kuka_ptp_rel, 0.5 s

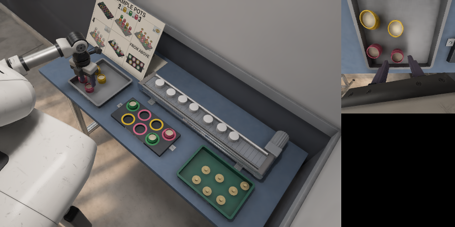R joints -83 95 83 114 83 94 152, 643 191 66, 0 0 -100, -7 -100 0, 50. Torso joints 625. Base. Camera 39 -418 1004, 54 18 -82, 42 -91 8

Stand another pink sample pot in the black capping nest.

PTP_REL {A1 -0.07, A2 -0.72, A3 1.20, A4 0.20, A5 1.14, A6 -0.81, A7 0.03}
